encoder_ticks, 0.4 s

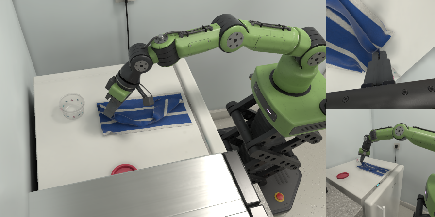R joints 2 66 12 42 12 46 30, 684 16 61, 45 5 -89, 57 76 32, 2. Torso joints 176. Camera 744 668 882, -22 -59 -78, -96 26 7
2067,2794,2181,2520,2184,2568,2393,2,176

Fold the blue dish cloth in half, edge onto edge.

2054,2838,2196,2524,2178,2475,2404,0,176
